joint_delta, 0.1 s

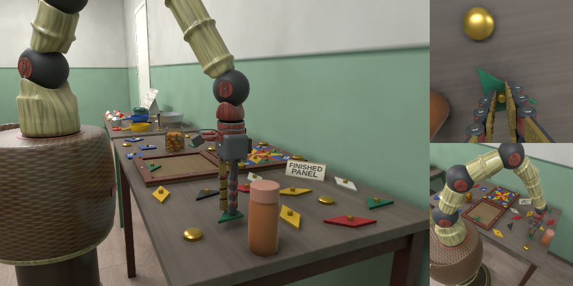R joints 26 29 27 93 0 31 -39, 546 -248 56, 0 0 -100, -22 97 0, 12. Torso joints 308. Base. Camera 465 -935 371, 6 97 -23, 100 -6 0

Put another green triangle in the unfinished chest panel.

R477446497540500518548488 B500500500
